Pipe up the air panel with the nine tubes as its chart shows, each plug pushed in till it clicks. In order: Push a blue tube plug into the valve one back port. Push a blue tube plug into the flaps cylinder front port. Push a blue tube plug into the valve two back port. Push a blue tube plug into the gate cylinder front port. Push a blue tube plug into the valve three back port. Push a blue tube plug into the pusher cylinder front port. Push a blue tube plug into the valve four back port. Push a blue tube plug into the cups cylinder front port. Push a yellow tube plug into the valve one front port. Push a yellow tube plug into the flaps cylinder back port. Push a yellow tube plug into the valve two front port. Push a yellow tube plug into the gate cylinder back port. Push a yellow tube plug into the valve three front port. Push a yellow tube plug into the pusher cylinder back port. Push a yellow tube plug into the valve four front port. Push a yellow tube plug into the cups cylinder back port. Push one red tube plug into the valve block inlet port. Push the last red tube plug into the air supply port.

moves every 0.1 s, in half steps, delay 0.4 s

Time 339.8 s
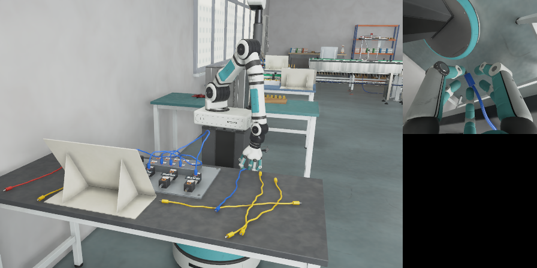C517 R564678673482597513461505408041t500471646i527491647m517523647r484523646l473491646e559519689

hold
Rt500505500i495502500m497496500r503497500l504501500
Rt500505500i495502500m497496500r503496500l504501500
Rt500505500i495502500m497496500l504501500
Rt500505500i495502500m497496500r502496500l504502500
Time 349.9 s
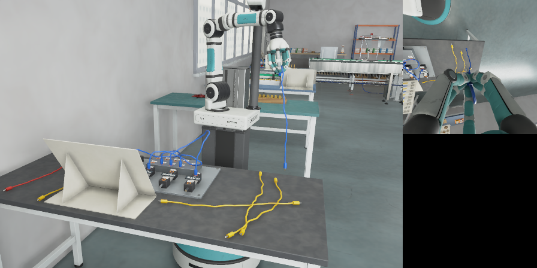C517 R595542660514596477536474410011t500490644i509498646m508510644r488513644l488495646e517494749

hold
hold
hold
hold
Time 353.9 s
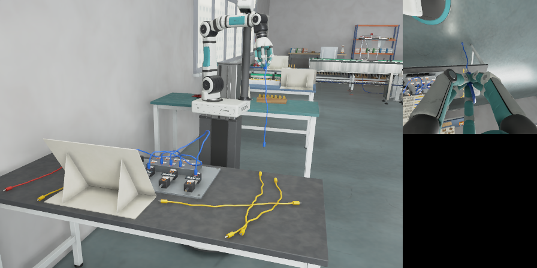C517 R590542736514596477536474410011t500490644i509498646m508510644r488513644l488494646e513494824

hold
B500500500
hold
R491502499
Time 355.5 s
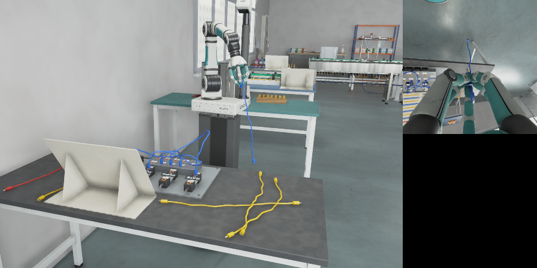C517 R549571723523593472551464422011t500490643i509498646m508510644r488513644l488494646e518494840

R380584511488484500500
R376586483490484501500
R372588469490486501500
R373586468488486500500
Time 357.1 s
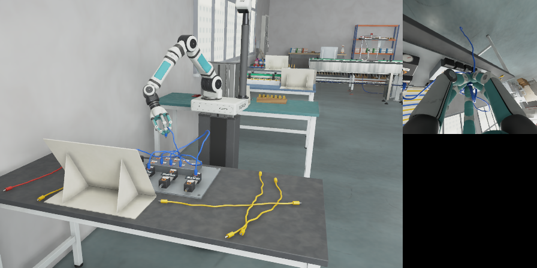C517 R450632696539582459574445461011t500490643i509498646m508510644r488512644l488494646e478519781

R479482405
R481496417
R485524438
R489548459
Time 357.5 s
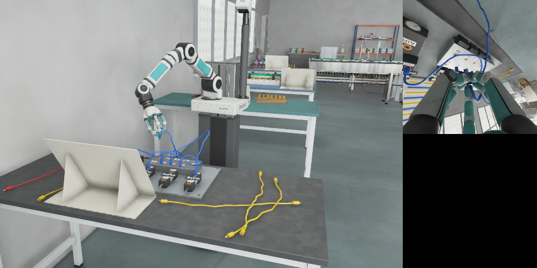C517 R445627675539582459574445461011t500490643i509498646m508510644r488512644l488494646e476528773

R490558473
R492558479
R494556483
R495546488
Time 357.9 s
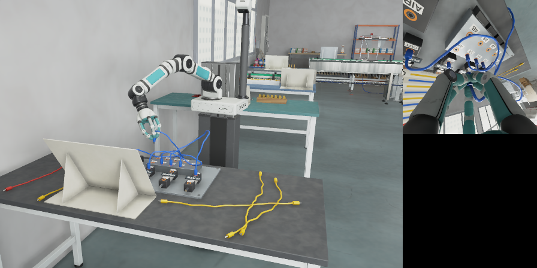C517 R440629656539582459574445461011t500490643i509498646m508510644r488512644l488494646e472549761

R499522495
hold
R501496503
hold
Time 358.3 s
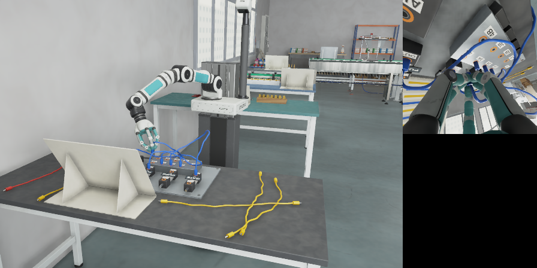C517 R439642651539582458574445461011t500490643i509498646m508510644r488512644l488494646e470562757

hold
hold
hold
R501496505
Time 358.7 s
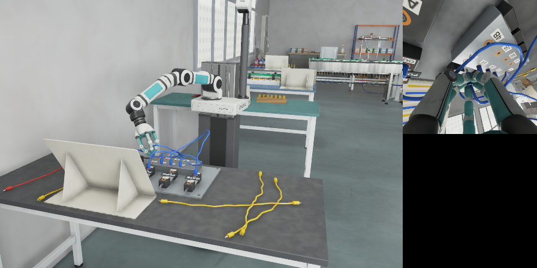C517 R439644650539582458574445461011t500490643i509498646m508510644r488512644l488494646e470563757

hold
hold
hold
hold
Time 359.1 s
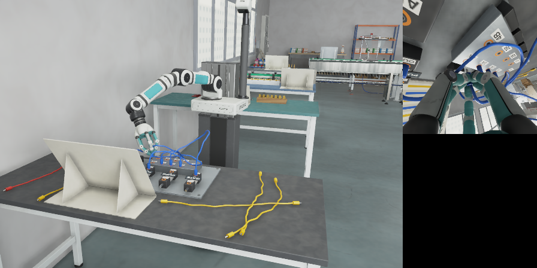C517 R438644650539582458574445461011t500490643i509498646m508510644r488512644l488494646e470562757

hold
hold
hold
hold
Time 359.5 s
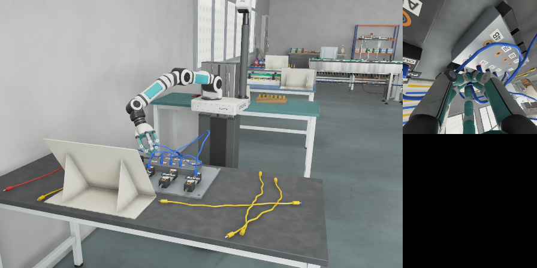C517 R439644650539582458574445461011t500490643i509498646m508510644r488512644l488494646e470562757

hold
hold
hold
hold
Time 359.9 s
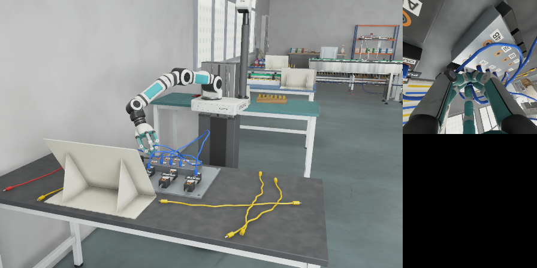C517 R439644650539582458574445461011t500490643i509498646m508510644r488512644l488494646e470562757

hold
hold
hold
hold
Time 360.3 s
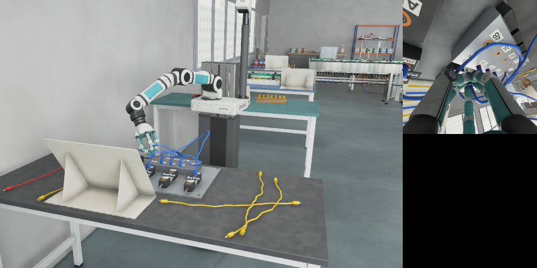C517 R439644650539582458574445461011t500490643i509498646m508510644r488512644l488494646e470562757

hold
hold
hold
hold
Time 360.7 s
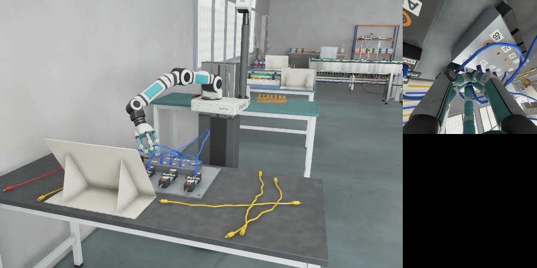C517 R439644650539582458574445461011t500490643i509498646m508510644r488512644l488494646e470562757

hold
hold
hold
hold
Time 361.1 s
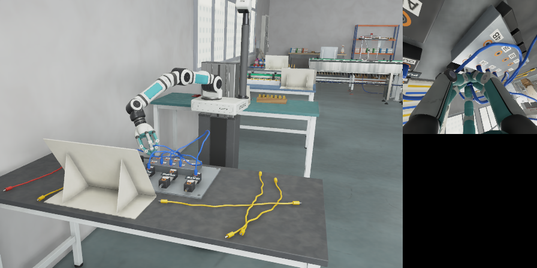C517 R439644650539582458574445461011t500490643i509498646m508510644r488512644l488494646e470562757

hold
hold
hold
hold
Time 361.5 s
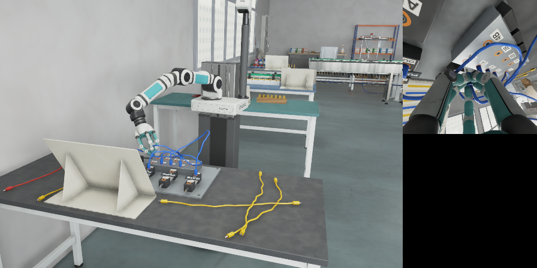C517 R439644650539582458574445461011t500490643i509498646m508510644r488512644l488494646e470562757

hold
hold
hold
hold
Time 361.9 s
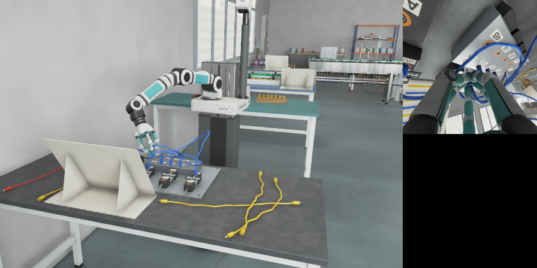C517 R439644650539582458574445461011t500490643i509498646m508510644r488512644l488494646e470562757

hold
hold
hold
hold
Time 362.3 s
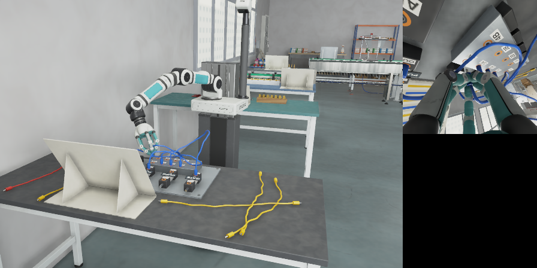C517 R439644650539582458574445461011t500490643i509498646m508510644r488512644l488494646e470562757

hold
hold
hold
hold
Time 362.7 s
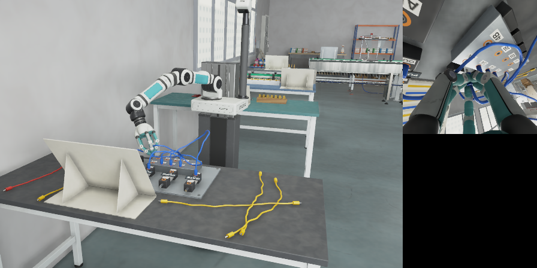C517 R439644650539582458574445461011t500490643i509498646m508510644r488512644l488494646e470562757

hold
hold
hold
hold
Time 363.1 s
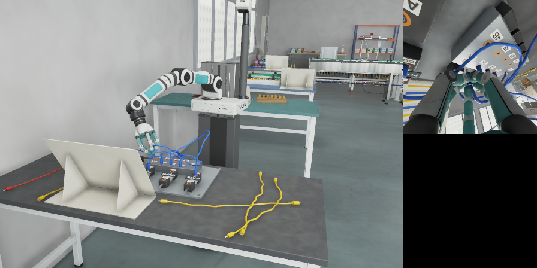C517 R439644650539582458574445461011t500490643i509498646m508510644r488512644l488494646e470562757

hold
hold
hold
R501500503
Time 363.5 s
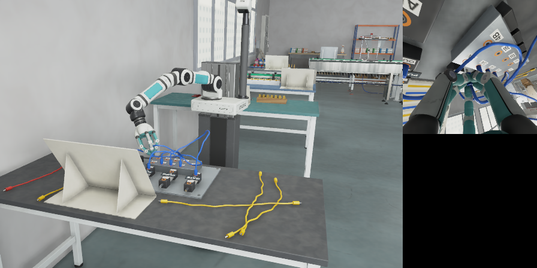C517 R439644650539582458574445461011t500490643i509498646m508510644r488512644l488494646e470562757

R501514503501500498500
R502526504499500497500
R502528504499500497500
R501520503
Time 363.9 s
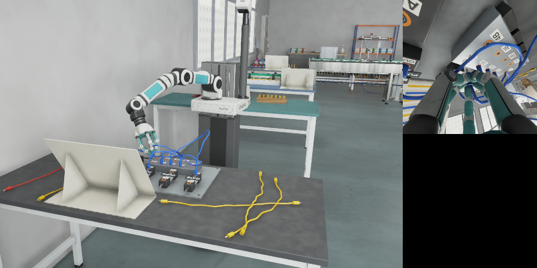C517 R439644650539582458574445461011t500490643i509498646m508510644r488512644l488494646e470562757

R501516503
R501514503
R501512503
hold
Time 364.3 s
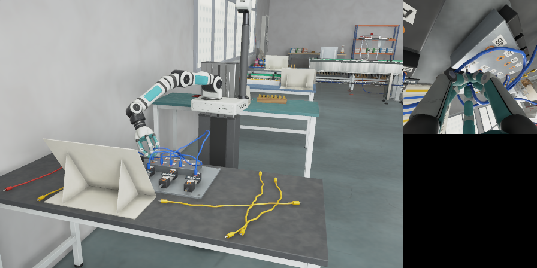C517 R439649650540581458573444461011t500490643i509498646m508510644r488512644l488494646e469567756

hold
hold
R501512503
R501518503
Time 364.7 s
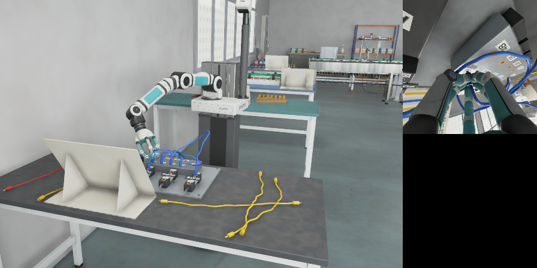C517 R439651650540581458573444462011t500491643i509498645m508510644r487512644l489495646e469568756

R501522503
R501526503
hold
R502518504
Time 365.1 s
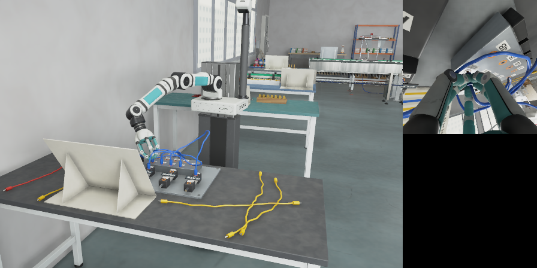C517 R439651650540581458573444462011t500491643i509498645m508511644r487513644l489495646e469568756

hold
hold
hold
R501510503
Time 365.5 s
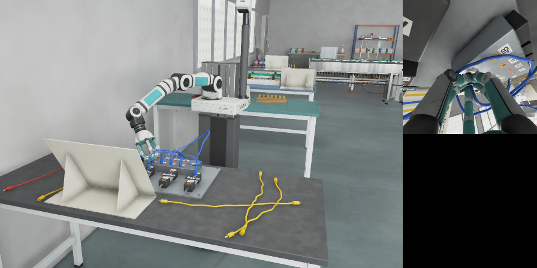C517 R439653650540581458573444462011t500492643i509499645m508511644r487513644l489495645e469570756

R501504503
R502498504
R502494504
R501494503
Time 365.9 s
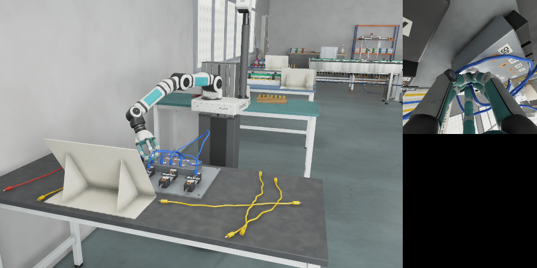C517 R439653650540581457573444462011t500492643i509499645m508511644r487513644l489495645e469570756

R501494503
hold
R501494503
hold
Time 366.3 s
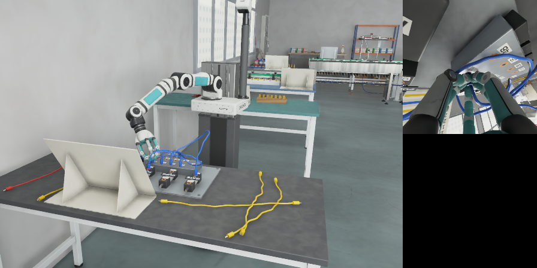C517 R439652650540581458573444461010t500491643i509498645m508510644r487512644l489495646e469569756

hold
hold
hold
hold
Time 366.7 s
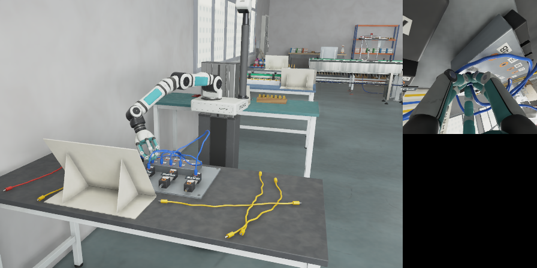C517 R439652650540581458573444461010t500491643i509498645m508510644r488512644l489494646e469568756

hold
hold
hold
hold
